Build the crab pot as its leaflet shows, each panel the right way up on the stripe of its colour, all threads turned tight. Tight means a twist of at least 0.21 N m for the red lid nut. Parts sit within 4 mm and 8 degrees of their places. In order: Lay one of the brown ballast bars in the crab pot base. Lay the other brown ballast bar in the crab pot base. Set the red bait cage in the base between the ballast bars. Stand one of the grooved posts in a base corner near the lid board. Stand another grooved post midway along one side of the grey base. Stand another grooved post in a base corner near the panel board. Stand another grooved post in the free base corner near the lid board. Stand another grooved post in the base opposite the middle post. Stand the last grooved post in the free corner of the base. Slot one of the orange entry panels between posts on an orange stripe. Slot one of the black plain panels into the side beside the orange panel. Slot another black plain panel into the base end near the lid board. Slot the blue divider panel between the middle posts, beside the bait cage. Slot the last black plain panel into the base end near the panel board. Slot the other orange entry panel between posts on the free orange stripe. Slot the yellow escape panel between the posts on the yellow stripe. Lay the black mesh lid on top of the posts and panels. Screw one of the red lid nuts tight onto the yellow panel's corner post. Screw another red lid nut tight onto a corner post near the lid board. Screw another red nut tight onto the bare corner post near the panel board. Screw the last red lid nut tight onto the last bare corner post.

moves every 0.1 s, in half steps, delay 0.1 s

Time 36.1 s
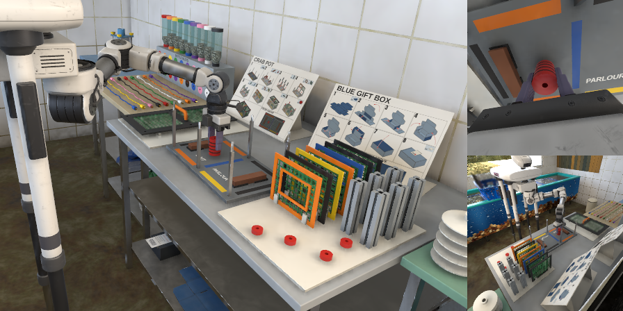C524 R492638580501600501555500416038e405566603

hold
hold
hold
R500500500500500500521
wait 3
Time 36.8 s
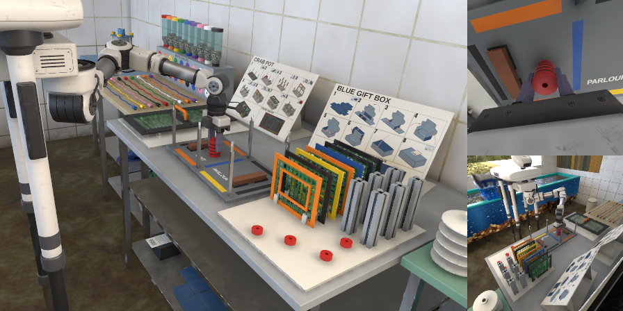C524 R492638580501600501555500416042e406566604

hold
hold
R500492500
R500474500
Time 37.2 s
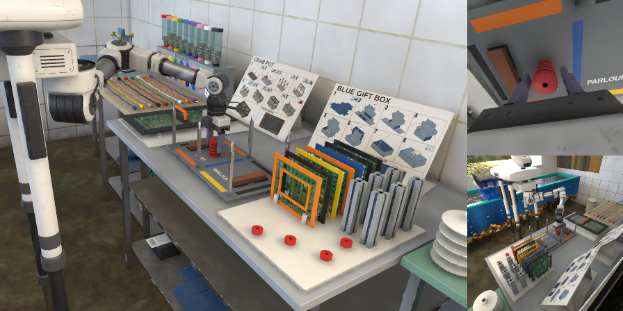C524 R492638580501600501555500416059e405566603

R500448500
R502424498
R510418483
R522424463
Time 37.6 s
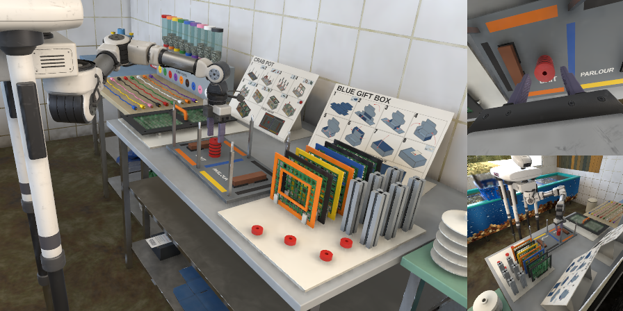C524 R493624579501600501555500416059e405559602

R536440442498500500486
R544460425
R549472416
R551478414
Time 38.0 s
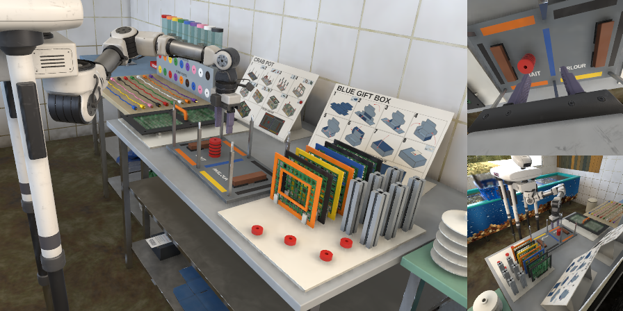C524 R501614564501600500555500416059e417553598

R551478414
R551478414500500500500e579496469
R553478414e585520471
R551478412e583520467
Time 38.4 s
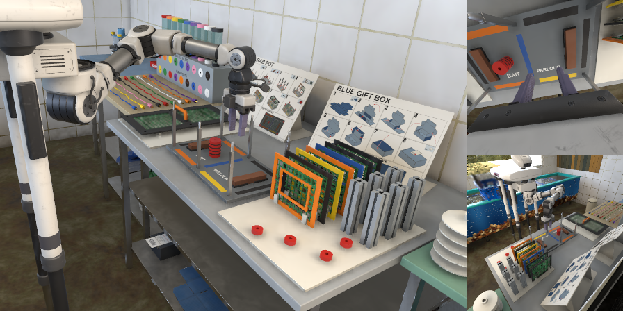C524 R512610546500600500555500416045e434553592

R549478416
R548478420
R539482433
R529488453
